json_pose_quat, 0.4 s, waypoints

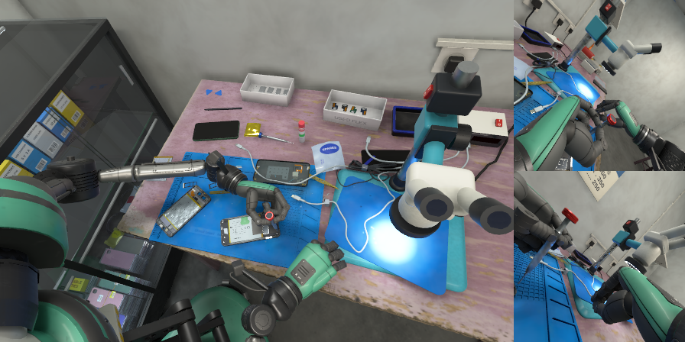R 494 46 50, 61 10 -79, 76 24 61, 0, tips 13 40 123, 22 48 125, 4 50 125, -12 51 122, -28 53 109. L 416 143 94, -24 -96 -13, -97 24 1, 0, tips 18 -38 106, 19 -54 107, 7 -45 63, -10 -43 56, -22 -41 51. Camera 362 -77 694, 13 52 -84, 88 -45 -15
{"right": {"position": [0.494, 0.046, 0.050], "rotation": [0.224, 0.570, 0.755, 0.234], "gripper": 0.000, "thumb": [0.013, 0.040, 0.123], "index": [0.022, 0.048, 0.125], "middle": [0.004, 0.050, 0.125], "ring": [-0.012, 0.051, 0.122], "little": [-0.028, 0.053, 0.109]}, "left": {"position": [0.416, 0.143, 0.094], "rotation": [0.521, 0.469, -0.589, 0.403], "gripper": 0.000, "thumb": [0.018, -0.038, 0.106], "index": [0.019, -0.054, 0.107], "middle": [0.007, -0.045, 0.063], "ring": [-0.010, -0.043, 0.056], "little": [-0.022, -0.041, 0.051]}}

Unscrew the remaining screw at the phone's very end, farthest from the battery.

{"right": {"position": [0.495, 0.046, 0.049], "thumb": [0.015, 0.042, 0.123], "index": [0.022, 0.051, 0.125]}, "left": {"position": [0.414, 0.143, 0.094], "rotation": [0.576, 0.376, -0.652, 0.318], "thumb": [0.021, -0.053, 0.097], "index": [0.022, -0.040, 0.096], "ring": [-0.011, -0.043, 0.056], "little": [-0.021, -0.041, 0.052]}}
